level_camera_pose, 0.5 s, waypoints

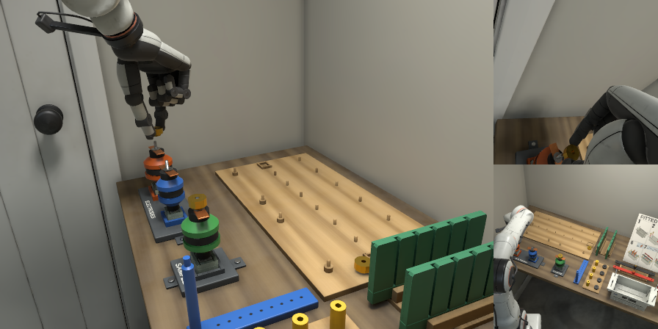R -192 216 755, 0 100 3, 31 -3 95, 9, tips 20 46 176, 22 89 178, 9 62 95, -14 59 84, -30 57 76. Camera 1228, -2 38 93, 100 5 0
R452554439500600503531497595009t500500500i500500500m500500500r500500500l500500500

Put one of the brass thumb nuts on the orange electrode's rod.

R450556439500600504531496595000t500504499i500495499l501500500
